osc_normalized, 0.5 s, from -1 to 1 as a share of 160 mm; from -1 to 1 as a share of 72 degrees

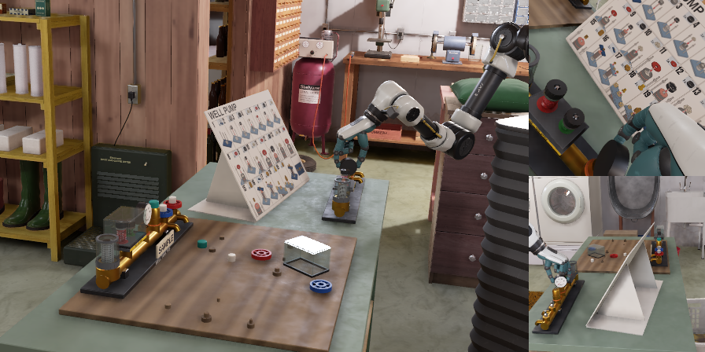R 466 -402 989, 1 -2 -100, 79 -61 2, 24, tips 12 21 124, 16 76 125, 7 44 64, -10 41 57, -22 41 51. Base. Camera 1891 809 1482, -65 -71 -28, -75 66 4

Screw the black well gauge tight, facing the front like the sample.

[-0.003, 0.000, 0.011, -0.004, -0.009, -0.450, 0.80, 0.008, -0.002, -0.002, 0.000, 0.000, 0.000, 0.000, 0.006, -0.003, 0.003, 0.015, -0.010, 0.000, 0.000, 0.000, 0.000, 0.000, 0.000]
